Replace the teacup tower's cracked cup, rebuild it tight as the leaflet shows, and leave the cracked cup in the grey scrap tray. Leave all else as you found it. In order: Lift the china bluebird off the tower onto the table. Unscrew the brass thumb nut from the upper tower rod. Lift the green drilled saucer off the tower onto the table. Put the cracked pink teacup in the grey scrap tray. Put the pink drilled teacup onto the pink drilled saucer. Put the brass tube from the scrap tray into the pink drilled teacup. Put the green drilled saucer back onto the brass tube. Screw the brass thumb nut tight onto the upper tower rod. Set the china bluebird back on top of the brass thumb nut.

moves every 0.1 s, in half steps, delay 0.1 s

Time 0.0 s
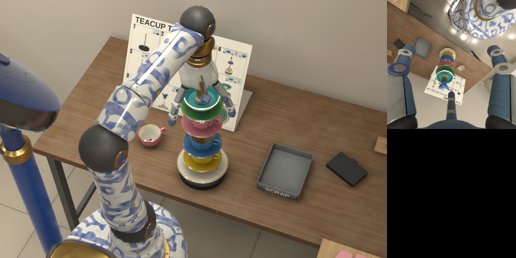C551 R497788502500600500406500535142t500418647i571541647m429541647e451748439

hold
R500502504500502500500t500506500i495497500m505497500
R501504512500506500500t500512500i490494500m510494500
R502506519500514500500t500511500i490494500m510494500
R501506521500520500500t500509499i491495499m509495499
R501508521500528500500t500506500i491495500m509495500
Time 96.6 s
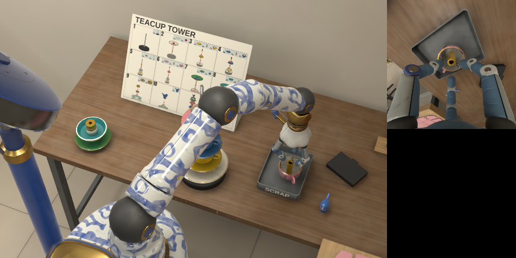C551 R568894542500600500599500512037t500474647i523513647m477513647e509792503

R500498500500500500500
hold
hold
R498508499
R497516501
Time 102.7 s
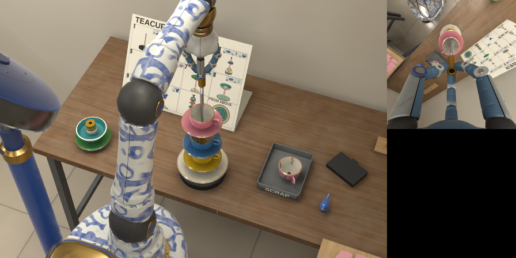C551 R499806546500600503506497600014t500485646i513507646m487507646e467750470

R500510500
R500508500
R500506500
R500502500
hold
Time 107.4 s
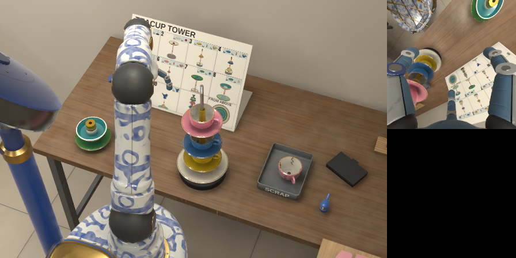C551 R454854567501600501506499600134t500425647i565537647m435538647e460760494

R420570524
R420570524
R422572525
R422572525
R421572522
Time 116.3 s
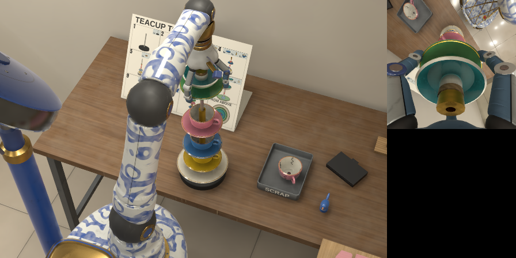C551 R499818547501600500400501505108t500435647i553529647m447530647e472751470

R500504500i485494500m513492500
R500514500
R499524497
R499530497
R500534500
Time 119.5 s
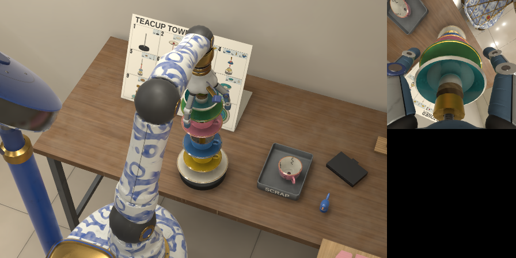C551 R499840547501600500400501503125t500432647i562535647m438535647e476753473

R502438501499500502500i491495499m509495499
R502420501t500492500i491495500m509495500
R502430501i490495500m510494500
R502452501i490494500m511494500
R502476501i490494500m510494500
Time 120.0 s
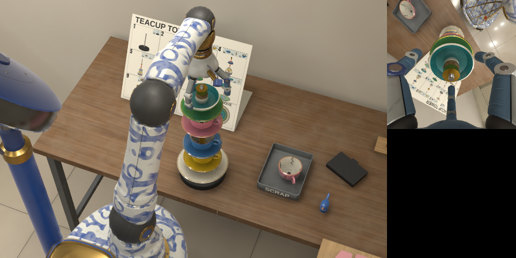C551 R499824547501600500400501503104t500428647i547527647m453527647e474752471

Ri490494500m510494500
Ri490494500m510494500
Ri489494500m511494500
Ri489494500m511494500
Ri489494500m511494500
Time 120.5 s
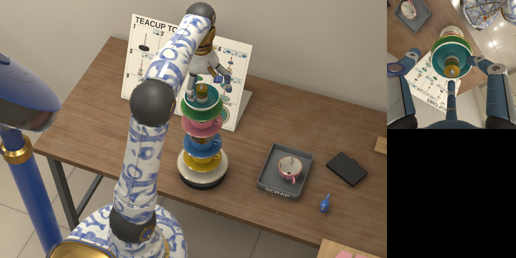C551 R499823547501600500400501503081t500427647i532518647m469518647e474752471

Rt500514500i497498499m503499499
Rt500520500i494496498m506497498
Rt500511499i497498500m503498500
Rt500508500
Rt500509500
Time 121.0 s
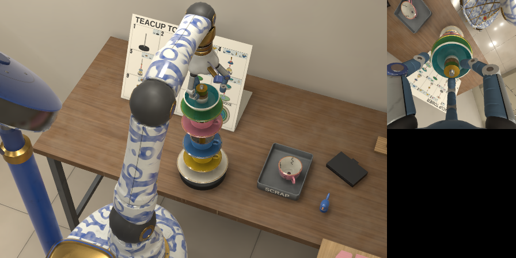C551 R499823547501600500400501503059t500444647i524514646m476514646e474752471

Rt500512500
Rt500511500
Rt500512500
Rt500512500
Rt500513500
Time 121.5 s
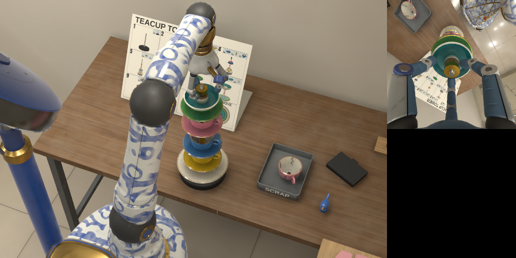C551 R499823547501600500400501503045t500463647i524514647m476514647e474752471

Rt500503499i496498499m503498499
Rt500502500i498499500m501499500
R500498500502502501500t500506500i496498500m504498500
R500500500502504501500t500512500i496498500m504498500
R500500500500508500500t500512500i496498500m504498500
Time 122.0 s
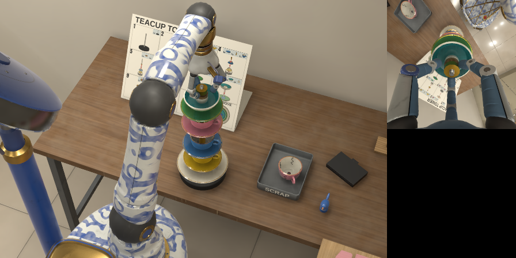C551 R499823547500600500400500505033t500474647i521512647m480512646e474752470

R500500500500512500500t500506500i499500500m504498500
R500500500500528500500t500501499i497499499m502499499
R500500500500546500500t500505497i491495496m506496497
R500500500500574500500t500508496i488494495m509494495
R500500500500598500500m508494496
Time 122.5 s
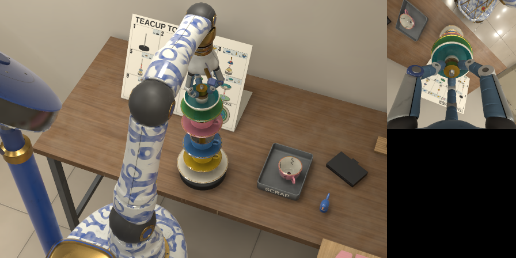C551 R499823547500600500408500539027t500479646i519511646m482511646e473752471

R500498500500610500500t500508497i488494495m509494496
R499498502500614500500t500509496i487493494m510493495
R500500500500614500500t500510495i486493493m512493494
R500500500500616500500
R500498500500614500500
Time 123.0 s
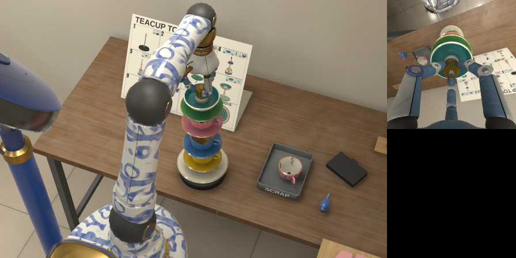C551 R499823547500600500485500599026t500479646i519510646m483510646e471752471

R499498502500616500500t500510496
R499498502500616500500
R499498502500616500500
R499498502500614500500
R499498502500614500500
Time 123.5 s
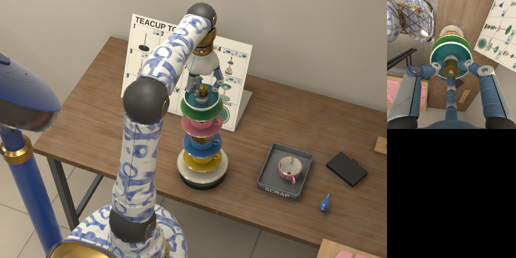C551 R499823547500600500578500563026t500478646i518510646m482510646e470752472

R499498502500614500500
R499498502501614498500
R499498502501614498500
R499498502500614500500
R499500502500614500500
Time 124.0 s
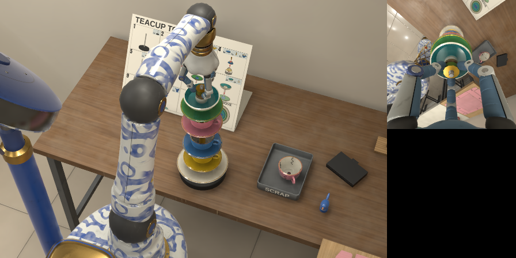C551 R499823547500600500594500465026t500479646i518511646m482510646e468751473

R499500502501616498500
R499498502501616498500
R501498503500614500500
R501500503500614500500
R499498502501612498500
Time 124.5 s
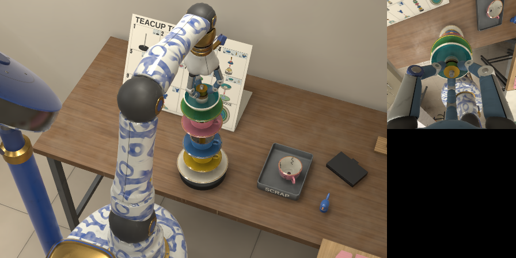C551 R499823547500600500517500401026t500480646i518511646m482511646e467751473

R500498500501576498500
R502498501500534500500
Rt500508497i489492495m511492495
Rt500506498i490493496m509493496
Ri491494496m509494496
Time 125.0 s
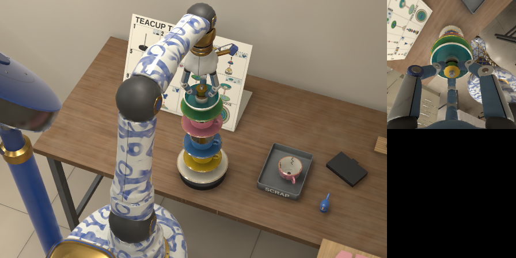C551 R499823547500600500482500402026t500479646i519511646m482511646e466751474

R500500500500496500500t500503499i496498498m504498498
R500500500500490500500t500500499i500500499m500501500
R502500501500474500500t500499500i501501500m499501500
R502500501500454500500t500498500m499501500
R500500500500426500500t500498500i502501500m498501500
R500500500500404500500t500497500i503501500m498502500
